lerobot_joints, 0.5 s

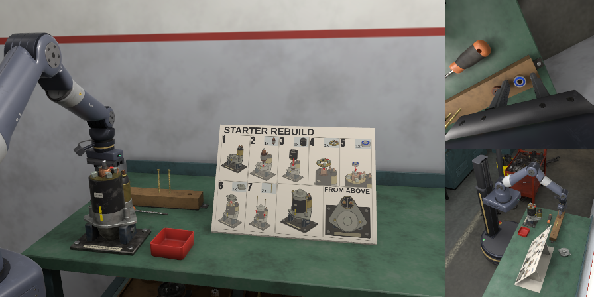R joints -13 60 60 0 60 13, 622 130 53, 0 0 -100, 1 100 0, 46. Torso joints 509. Camera -300 -674 495, 88 38 -27, 39 -92 -2
{"j1.pos": -13.0, "j2.pos": 59.9, "j3.pos": 60.4, "j4.pos": 0.0, "j5.pos": 59.5, "j6.pos": 13.3, "grip.pos": 42, "t1.pos": 508.9}

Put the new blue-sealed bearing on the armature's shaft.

{"j1.pos": -13.0, "j2.pos": 60.0, "j3.pos": 60.2, "j4.pos": 0.0, "j5.pos": 59.7, "j6.pos": 13.3, "grip.pos": 1, "t1.pos": 508.9}
